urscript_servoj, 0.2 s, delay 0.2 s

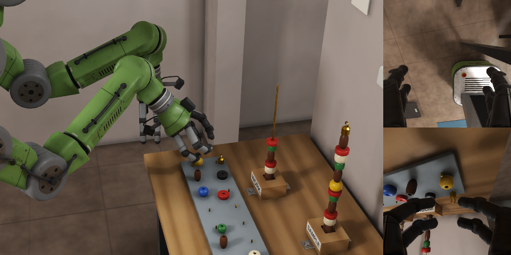R joints -47 -4 34 85 111 109 104, 513 62 61, 65 -12 -75, 18 98 0, 32, tips 18 -24 131, 18 24 130, -18 24 130, -18 -23 130. L joints 14 -35 63 84 57 -144 131, 383 271 4, 0 0 -100, -5 -100 0, 126, tips 18 74 147, 18 -74 147, -18 -74 147, -18 74 147. Torso joints 603. Base. Camera 384 -1051 843, 7 84 -54, 100 -8 0
servoj([-0.8199, -0.0689, 0.5885, 1.4915, 1.9394, 1.9090, 1.8179]) # right
rq_move(189) # right
set_thumb([0.018, -0.024, 0.131]) # right
set_index([0.018, 0.024, 0.130]) # right
set_middle([-0.018, 0.024, 0.130]) # right
set_ring([-0.018, -0.023, 0.130]) # right
servoj([0.2358, -0.6169, 1.0938, 1.4645, 0.9961, -2.5179, 2.2817]) # left
rq_move(0) # left
set_thumb([0.018, 0.074, 0.147]) # left
set_index([0.018, -0.074, 0.147]) # left
set_middle([-0.018, -0.074, 0.147]) # left
set_ring([-0.018, 0.074, 0.147]) # left
set_torso([0.603])
set_base([0.000, 0.000, 0.0000])

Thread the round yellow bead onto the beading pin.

servoj([-0.8219, -0.0628, 0.5264, 1.4702, 1.9797, 1.8225, 1.9038]) # right
set_middle([-0.018, 0.023, 0.130]) # right
set_ring([-0.018, -0.023, 0.131]) # right
set_base([0.000, 0.000, 0.0001])
